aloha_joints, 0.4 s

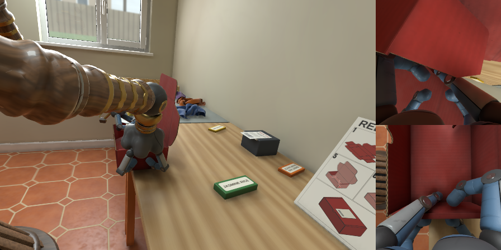R joints 56 61 -111 101 78 -56 90, 593 -105 20, 0 48 -87, 71 -62 -34, 13, tips 0 1 178, 34 0 132, 0 34 132, -34 0 132. L joints 85 39 -119 116 26 -42 -11, 641 102 70, 64 -48 -60, -25 62 -75, 14, tips 0 -1 179, 34 0 132, 0 -34 132, -34 0 132. Torso joints 406. Base. Camera 495 -755 380, 35 88 -31, 94 -34 10
[1.483, 0.679, -2.072, 2.033, 0.447, -0.729, -0.185, 0.07, 0.000, -0.001, 0.179, 0.034, 0.000, 0.132, 0.000, -0.034, 0.132, -0.034, 0.000, 0.132, 0.984, 1.073, -1.929, 1.762, 1.359, -0.969, 1.566, 0.07, 0.000, 0.001, 0.178, 0.034, 0.000, 0.132, 0.000, 0.034, 0.132, -0.034, 0.000, 0.132, 0.406, 0.000, 0.000, 0.000]

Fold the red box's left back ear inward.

[1.605, 0.393, -2.208, 2.037, -0.187, -0.943, -0.063, 0.07, 0.000, -0.002, 0.178, 0.034, 0.000, 0.132, 0.000, -0.034, 0.133, -0.034, 0.000, 0.132, 0.977, 1.065, -1.935, 1.752, 1.353, -0.966, 1.567, 0.14, 0.000, -0.012, 0.184, 0.035, 0.000, 0.132, 0.000, 0.034, 0.132, -0.034, -0.001, 0.132, 0.405, 0.000, 0.000, 0.000]
